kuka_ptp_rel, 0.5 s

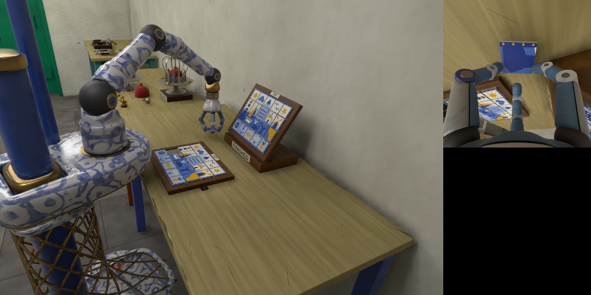R joints -25 58 -32 78 23 57 62, 587 22 55, -11 -14 -98, 34 -94 9, 47, tips 0 -35 146, 30 20 146, -21 12 144. Torso joints 584. Base. Camera -302 -875 626, 65 60 -47, 70 -72 4

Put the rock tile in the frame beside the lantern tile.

PTP_REL {A1 -10.13, A2 -12.26, A3 -3.57, A4 26.30, A5 -4.79, A6 -11.63, A7 -6.48}
GRIP(32.3)
